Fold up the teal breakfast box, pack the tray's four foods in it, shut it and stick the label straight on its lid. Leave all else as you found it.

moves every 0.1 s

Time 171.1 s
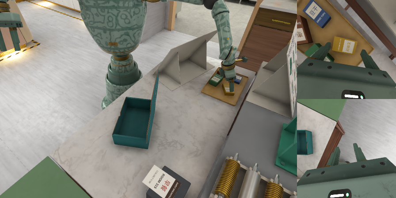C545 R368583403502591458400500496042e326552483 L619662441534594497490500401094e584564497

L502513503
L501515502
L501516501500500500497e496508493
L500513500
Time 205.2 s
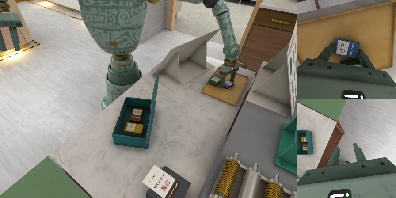C545 R368583403502591458400500496042e326552483 L623672455512597479413500452075e586565505

hold
L500500500500500500497
L500500500500500500496
hold
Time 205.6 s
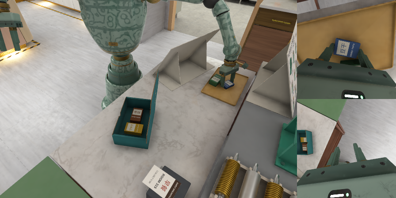C545 R368583403502591458400500496042e326552483 L624672455512597479413500451071e586565504

L500499501500500500497
hold
hold
L500499500
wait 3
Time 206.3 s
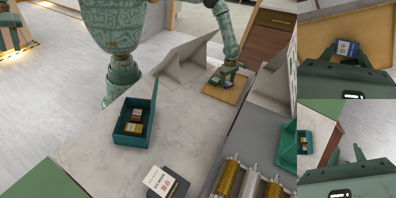C545 R368583403502591458400500496042e326552483 L624672455512597479413500451070e586565504

L500486500
L499470500
L497454497
L492448491500501500500
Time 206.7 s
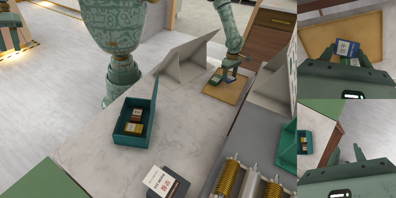C545 R368583403502591458400500496042e326552483 L623658454512597479412500452070e587559510

L481457475500509500500
L470472459500517500500
L463488450500521501500
L460498448500521501500
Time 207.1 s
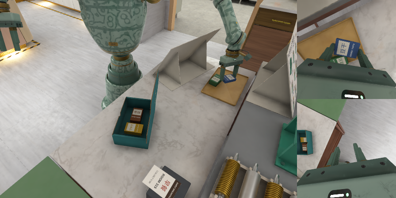C545 R368583403502591458400500496042e326552483 L610648436506597477403500475070e587557510

L458501448500521500500
L456499451499521500500
L452495457499522500500
L447491465500522500500
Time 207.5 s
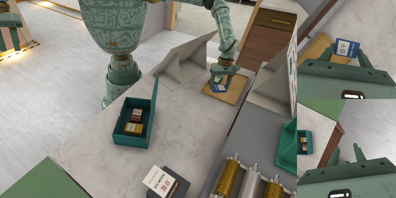C545 R368583403502591458400500496042e326552483 L590647416499597476400500507070e585565498

L442485475500516500500e495502483
L440481486500508500500
L441477497
L441475506
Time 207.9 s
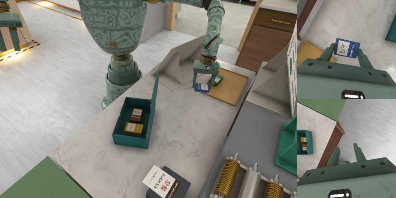C545 R368583403502591458400500496042e326552483 L564639412496597476402501518070e583565492

L443473513
L444472517
L445472519500500501500
L444471519
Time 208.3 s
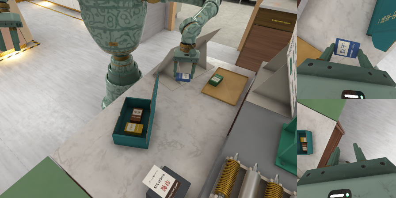C545 R368583403502591458400500496042e326552483 L540627419496597476402501518070e583564492

L443472519
L443473517
L442475510e484498465
L440480501
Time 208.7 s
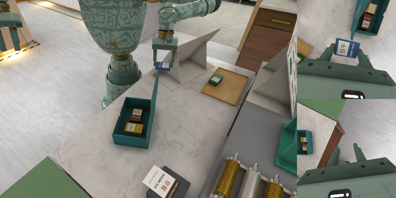C545 R368583403502591458400500496042e326552483 L516616424496597476402500518070e579564482

L442488485
L446498470
L457507457
L468515450
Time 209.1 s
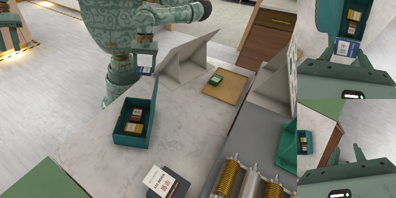C545 R368583403502591458400500496042e326552483 L495616410496597477402500518070e562565460

L475520445
L479522444
L482528446
L484535450
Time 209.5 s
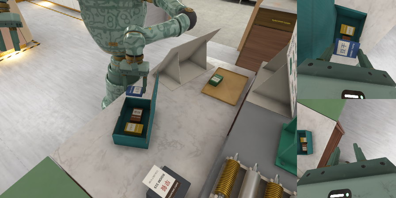C545 R368583403502591458400500496042e326552483 L486627387496597477402500518070e544572449

L489543459
L493546468
L498541479
L500531487
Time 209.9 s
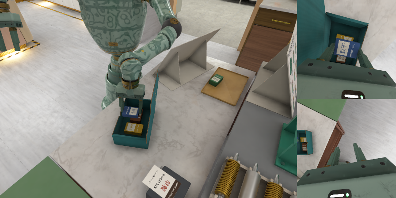C545 R368583403502591458400500496042e326552483 L482644374496597477402500518070e528581445

L501517494
L502506499
hold
hold
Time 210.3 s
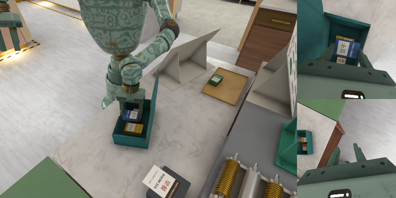C545 R368583403502591458400500496042e326552483 L482647374496597476402500518070e526583445

hold
hold
L501510500
L501521500
L500529501
